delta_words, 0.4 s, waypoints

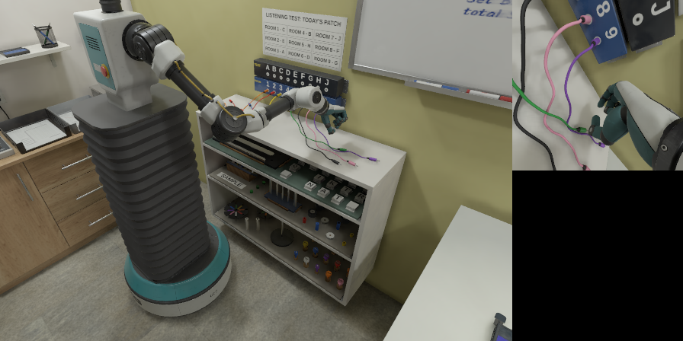R 303 619 1118, 40 90 -18, 58 -10 81, 9, tips 18 30 106, 18 64 108, 6 44 74, -10 40 66, -21 39 59. Base. Camera 1549, -2 58 81, 100 3 0

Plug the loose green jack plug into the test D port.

R right 21 down 40 near 36 tipnear 6 ccw 14 tipright 7 open 1t500501500i501500500m500500500r500500500l500500500 B500500500
